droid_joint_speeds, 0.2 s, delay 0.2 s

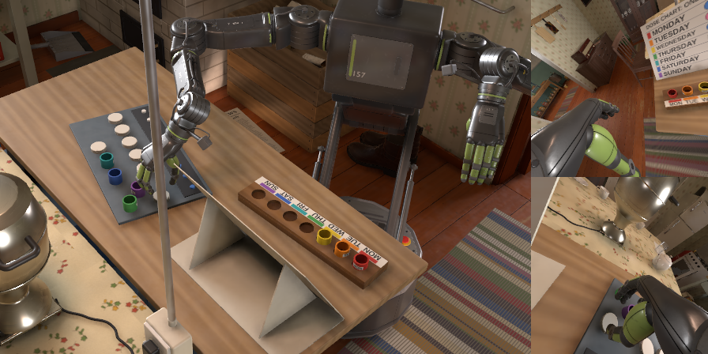R joints 80 71 -86 97 50 -76 77, 511 -471 77, -1 0 -100, 70 -71 -1, 45, tips 15 17 124, 23 77 125, 7 77 125, -10 40 66, -22 39 60. L joints 92 61 -59 120 77 -98 53, 437 246 285, 0 0 -100, -100 0 0, 96, tips 15 12 123, 21 -106 124, 4 -106 125, -13 -107 122, -28 -104 102. Torso joints 338. Base. Camera 1689 77 1262, -72 -17 -67, -26 96 4

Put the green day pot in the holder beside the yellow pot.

[0.00, -0.17, 0.06, -0.64, 0.12, 0.22, -0.42, 0.53, 0.000, 0.000, 0.000, 0.000, 0.000, 0.000, 0.000, 0.000, 0.000, 0.000, 0.000, 0.000, 0.000, 0.000, 0.000, 0.00, 0.01, 0.00, 0.00, 0.00, 0.00, 0.00, 0.00, 0.000, 0.000, 0.000, 0.000, 0.000, 0.000, 0.000, 0.000, 0.000, 0.000, 0.000, 0.000, 0.000, 0.000, 0.000, 0.000, 0.000, 0.000, 0.00]
